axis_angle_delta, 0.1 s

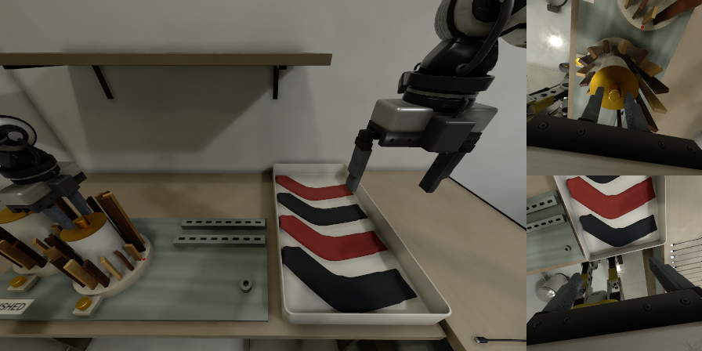R 353 -197 375, 0 0 -100, 0 -100 0, 110. L 401 450 226, 0 0 -100, 100 1 0, 34. Base. Camera 128 2 546, 82 2 -58, 2 -100 0

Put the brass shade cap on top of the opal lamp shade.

right position: 0.0 0.0 0.0
left position: -2.8 -0.1 2.3; gripper: 3.7
base: 0.0 0.0 0.0
